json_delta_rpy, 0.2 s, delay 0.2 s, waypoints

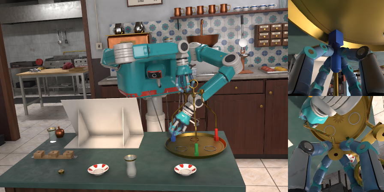R 376 18 296, 10 5 -99, 98 -17 9, 22, tips 0 -18 123, 18 0 123, 0 17 123, -18 0 122. L 304 -27 52, -14 -60 -79, 82 38 -43, 12, tips 0 13 122, 15 0 122, 0 -12 123, -12 0 123. Base. Camera 1558 -651 575, -91 34 -22, 36 93 -7

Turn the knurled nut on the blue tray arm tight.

{"right": {"position": {"x": 0.3, "y": -0.5, "z": 0.0}, "rotation": {"roll": 2.9, "pitch": 3.3, "yaw": -38.8}, "grip": 0.03, "thumb": {"thumb_x": 0.0, "thumb_y": 7.2, "thumb_z": -4.0}, "index": {"index_x": -10.2, "index_y": 0.0, "index_z": -5.3}, "middle": {"middle_x": 0.0, "middle_y": -10.0, "middle_z": -5.3}, "ring": {"ring_x": 9.5, "ring_y": 0.0, "ring_z": -5.1}}, "left": {"position": {"x": 0.6, "y": 0.6, "z": -5.0}, "rotation": {"roll": -0.2, "pitch": -0.1, "yaw": 0.1}, "grip": 0.00, "thumb": {"thumb_x": 2.0, "thumb_y": -15.0, "thumb_z": -8.0}, "index": {"index_x": -33.0, "index_y": -1.0, "index_z": -26.0}, "middle": {"middle_x": 7.0, "middle_y": 31.0, "middle_z": -24.0}, "ring": {"ring_x": 30.0, "ring_y": -1.0, "ring_z": -25.0}}, "base": {"forward": -0.3, "left": 0.0, "turn_left": 0.0}}
